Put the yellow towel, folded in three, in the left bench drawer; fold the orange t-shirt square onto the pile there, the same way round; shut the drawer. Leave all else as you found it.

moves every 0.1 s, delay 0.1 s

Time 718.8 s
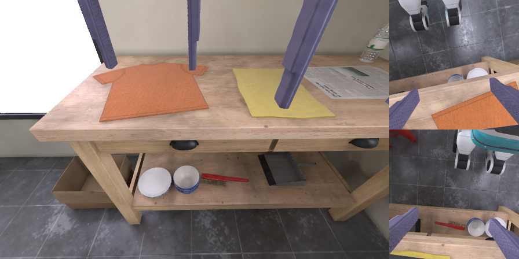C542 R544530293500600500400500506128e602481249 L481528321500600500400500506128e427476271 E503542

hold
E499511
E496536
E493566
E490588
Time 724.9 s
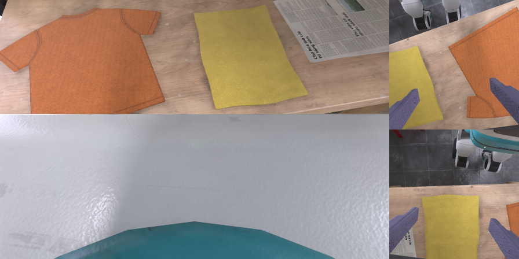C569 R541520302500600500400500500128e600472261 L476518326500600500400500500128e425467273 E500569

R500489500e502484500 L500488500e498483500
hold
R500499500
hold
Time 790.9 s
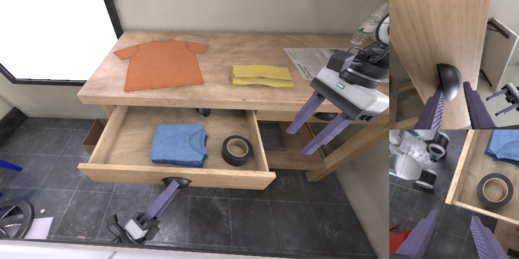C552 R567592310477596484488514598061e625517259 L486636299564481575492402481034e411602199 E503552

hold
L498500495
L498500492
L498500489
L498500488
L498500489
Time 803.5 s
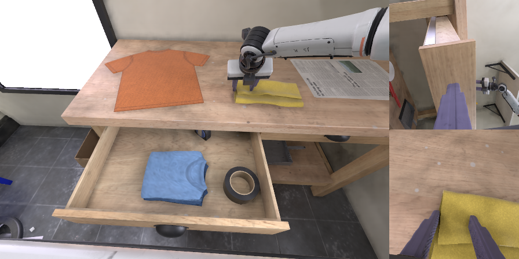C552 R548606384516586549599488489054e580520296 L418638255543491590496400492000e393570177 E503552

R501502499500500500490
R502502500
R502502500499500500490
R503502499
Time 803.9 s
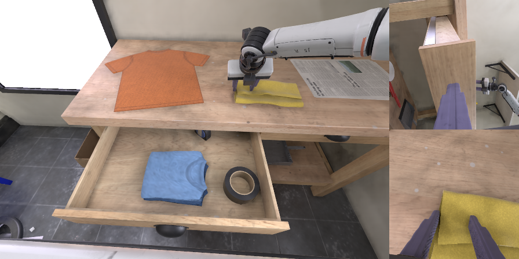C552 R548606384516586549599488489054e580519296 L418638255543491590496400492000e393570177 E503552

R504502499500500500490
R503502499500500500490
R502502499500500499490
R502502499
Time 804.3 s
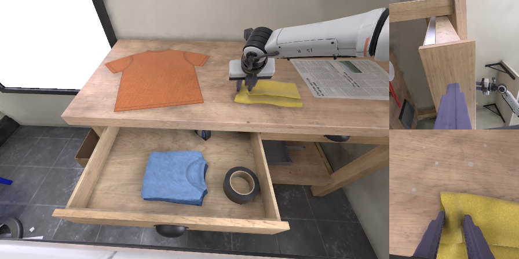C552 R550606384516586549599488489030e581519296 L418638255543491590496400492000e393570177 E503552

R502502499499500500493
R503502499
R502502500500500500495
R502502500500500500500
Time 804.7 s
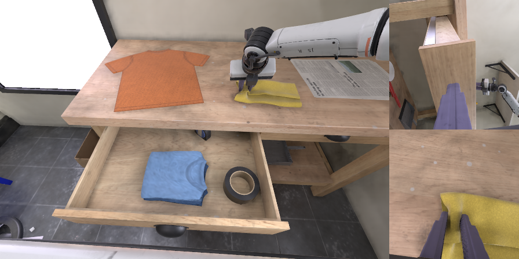C552 R551606384516586549599488489020e581519295 L418638255543491590496400492000e393570177 E503552

R502502499499500501494
R503502499
R503502499500500500494
R503502499
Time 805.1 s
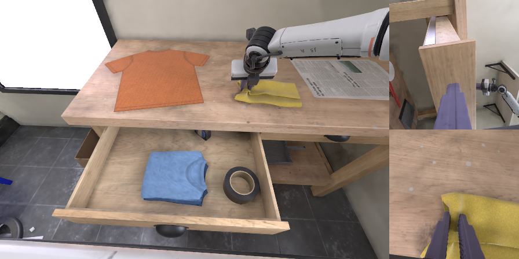C552 R551606384516586549599488489013e582519295 L418638255543491590496400492000e393570177 E503552

R503503500499501500493
R504503500
R504502499500500500494
R504502499500500499494
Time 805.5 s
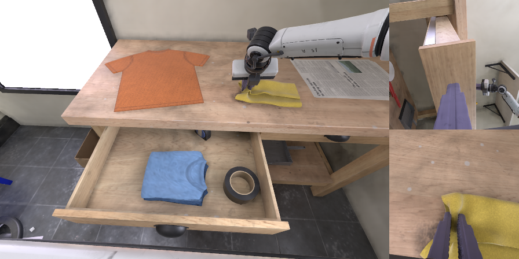C552 R552606384516586549599489489011e583519295 L418638255543491590496400492000e393570177 E503552

R503503499499500499494
R503503499
R504502499
hold
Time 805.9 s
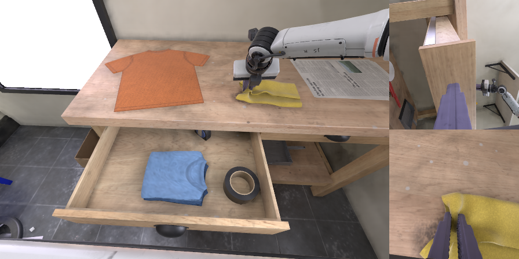C552 R553606383516586549599488489011e583519295 L418638255543491590496400492000e393570177 E503552

hold
hold
R502497500500500500500
R503492499
R503487499500500501500
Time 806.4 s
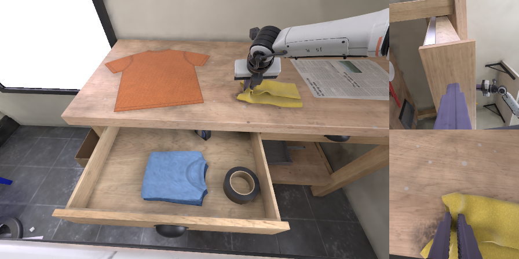C552 R554605383516586549599488489011e584519294 L418638255543492590496400492000e393570177 E503552

R502484500
R502482500501501501500
R502480500501501502500
R503479499
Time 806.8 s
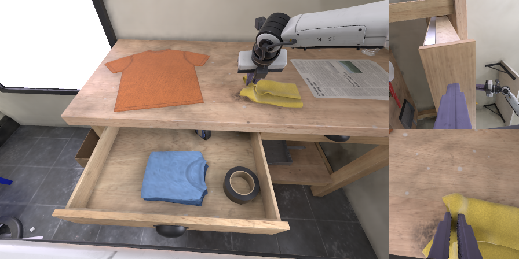C552 R555597383514586550599490489011e587516292 L418637255543492590496400492000e393570177 E503552

R504479499500500501500
R504478499501500501500
R504477499501500502500
R504476498501499502500
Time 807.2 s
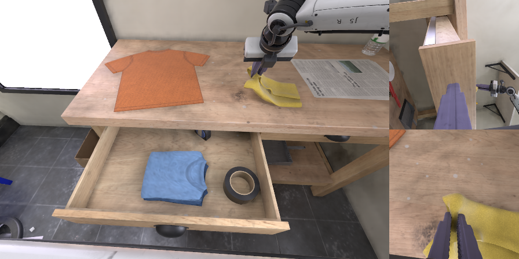C552 R556588383512585551599493489011e590512290 L418637255543492590496400492000e393570177 E503552

R505475497501499502500
R506474497501499502500
R506474496501499502500
R506475496501499502500
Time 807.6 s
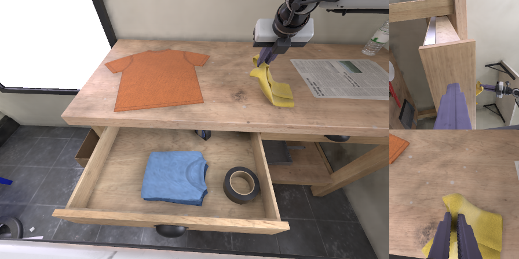C552 R559577381508585552599496490011e595508286 L418638255543491590496400492000e393570177 E503552

R505475495501499502500
R503476494501499502500
R502476494501499501500
R500478494501498501500
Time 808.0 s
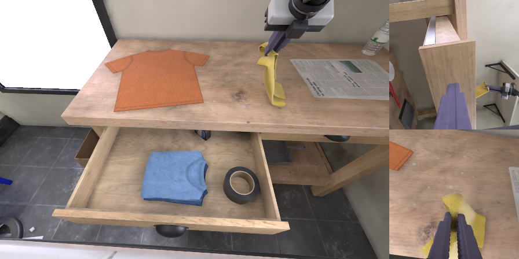C552 R560566379505584554600499492011e599504281 L418637255543491590496400492000e393570177 E503552

R498480493501496501500
R496481490500495500500
R494481488500495500500
R492484486500495500500
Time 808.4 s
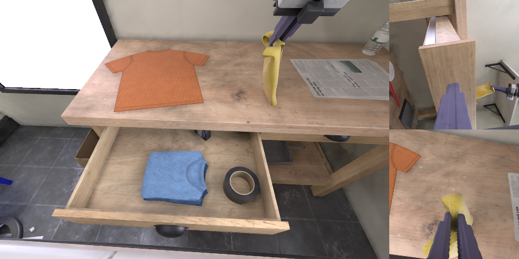C552 R559556375502584555600500497011e602501278 L418637255543492590496400492000e393570177 E503552

R491485486501495500500
R491487486501495500500e504492490
R491488487500496500500
R491489488500496500500
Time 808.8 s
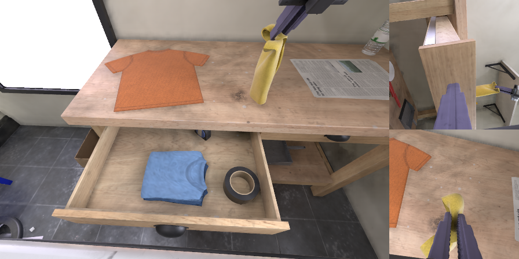C552 R555550369498583556600500504011e604498273 L418637255543491590496400492000e393570177 E503552

R492491489500497500500
R496495493
R499499498499499500500
hold
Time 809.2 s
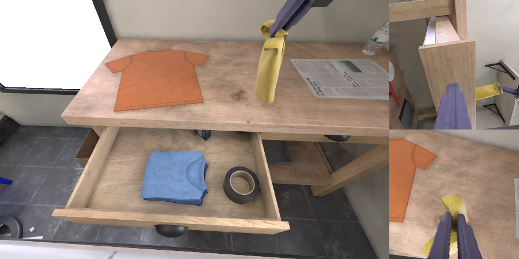C552 R553547365496583556600500507011e605496271 L418637255543492590496400492000e393570177 E503552

R500501501500499500500
R499500500
hold
hold
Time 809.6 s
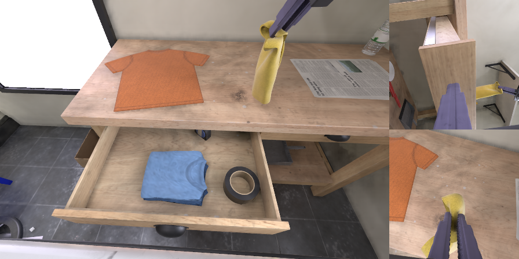C552 R553547365496583556600500508011e605496271 L418637255543492590496400492000e393570177 E503552

hold
hold
hold
hold
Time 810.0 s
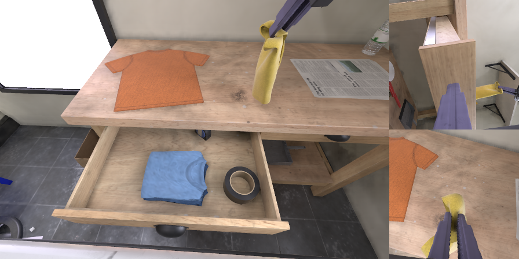C552 R553547365496583556600500508011e605496271 L418637255543492590496400492000e393570177 E503552

hold
hold
hold
hold
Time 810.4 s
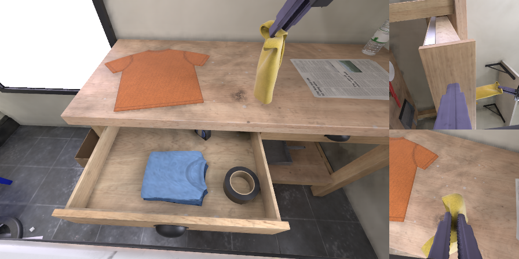C552 R553547365496583556600500508011e605496271 L418637255543492590496400492000e393570177 E503552

hold
hold
hold
hold
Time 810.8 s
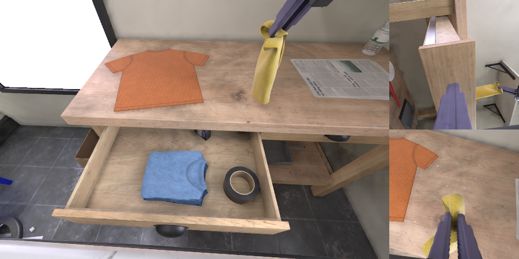C552 R553547365496583556600500508011e605496271 L418637255543492590496400492000e393570177 E503552

hold
hold
hold
hold
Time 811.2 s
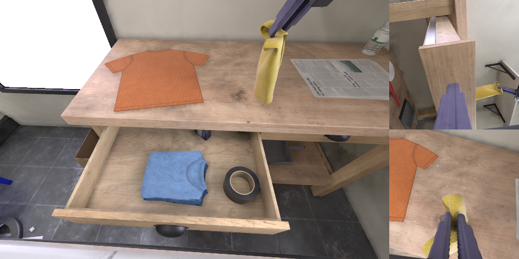C552 R553547365496583556600500508011e605496271 L418637255543492590496400492000e393570177 E503552

hold
hold
hold
hold
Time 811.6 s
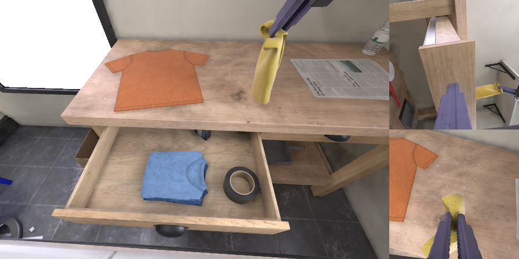C552 R553547365496583556600500508011e605496271 L418637255543492590496400492000e393570177 E503552

R495499494500497500500
R490499487500495500500
R487498484501494500500
R485498483501493500500
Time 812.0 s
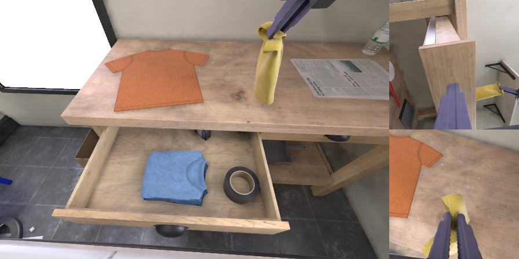C552 R550547362493583556599500512011e606496270 L418637255543492590496400492000e393570177 E503552

R484499482500493501500
R483499481500493501500
R482499481500492500500
R480499480500491500500
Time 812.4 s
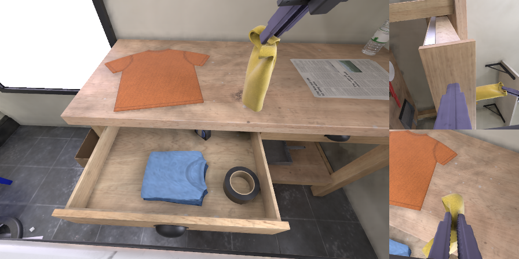C552 R542546354487582556597500522011e608496268 L418637255543492590496400492000e393570177 E503552

R479499480500491500500
R478499480500490500500e500496497
R477500480500490500500
R476500481500490500500
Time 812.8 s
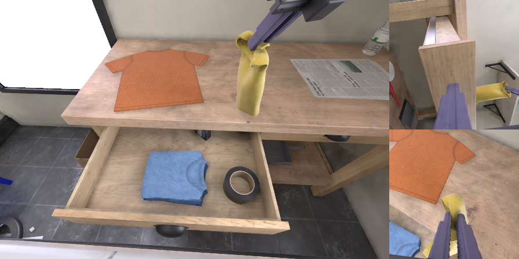C552 R533546345480582554593500536010e609495266 L418637255543492590496400492000e393570177 E503552

R475500483500489501500
R474500484501489501500
R474500486501489500500
R473499488501489500500
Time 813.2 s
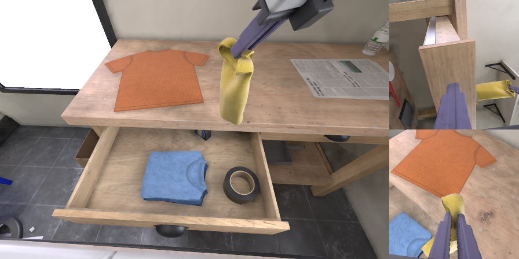C552 R522546337471581551587500549010e608495267 L418637255543492590496400492000e393570177 E503552

R471500489500488500500
R471501490500488501500e489498509
R469502492500488501500
R468503492500487501500
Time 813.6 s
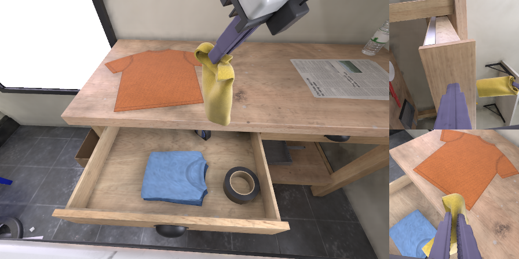C552 R509546333463581546577500564010e603494271 L418638255543492590496400492000e393570177 E503552

R466504492500487500500
R466504493501488500500
R465505493501488501500
R465506494500487501500
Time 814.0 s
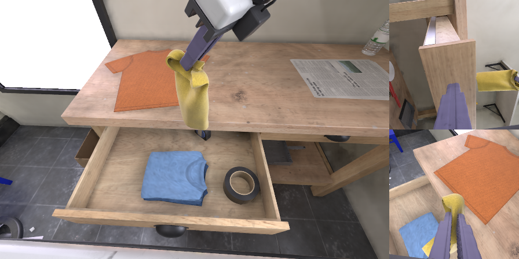C552 R494548330455581538564500577010e596495277 L418638255543492590496400492000e393570177 E503552

R466507495500487501500
R466507496500487501500
R467508497501488501500e478507513
R468508498501488501500
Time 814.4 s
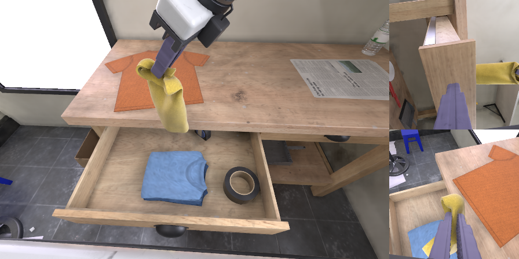C552 R479551328448580528549501587009e587498285 L418638255543492590496400492000e393570177 E503552

R471508499501488500500
R473508500500488500500
R475509501500490501500
R476510501500493501500
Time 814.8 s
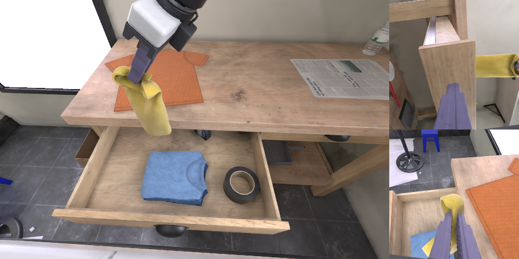C552 R466555328444580519533500594009e577502291 L418637255543492590496400492000e393570177 E503552

R478511501501495500500
R478512502501495500500
R479513502500494500500
R480514503500494500500
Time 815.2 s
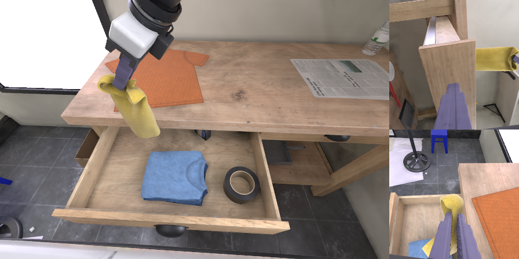C552 R456560328442580515525500597009e568507294 L418637255543492590496400492000e393570177 E503552

R482514503501495501500
R483514503501495501500
R484514503500495500500
R484515503500495500500
